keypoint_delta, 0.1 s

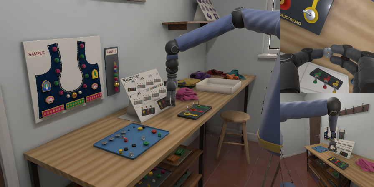R 183 491 1497, 0 100 0, -26 0 -97, 15, tips 0 -21 159, 15 17 160, -15 17 160. Camera 581, -1 26 96, 100 4 0

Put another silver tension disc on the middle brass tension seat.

R543500529503499494498499506t500501499i500500500m500498499
